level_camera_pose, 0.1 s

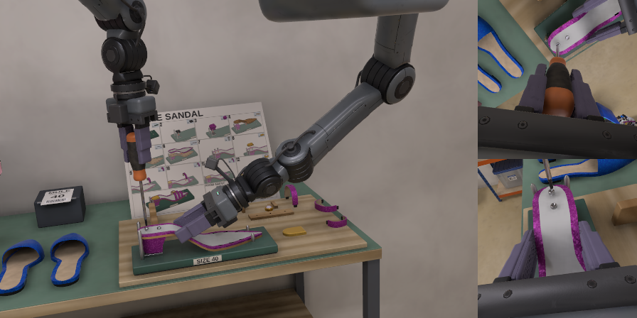R -152 426 1055, -88 45 -15, -17 0 99, 54. L -227 254 1044, 1 100 0, 84 0 -55, 30. Base. Camera 504, -2 25 97, 100 7 0
R462606514412545485483500599054 L443564511501600500584500445030 B500500500

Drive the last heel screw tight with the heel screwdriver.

R462606514412545485483500599050 L443564511500600501600500491022
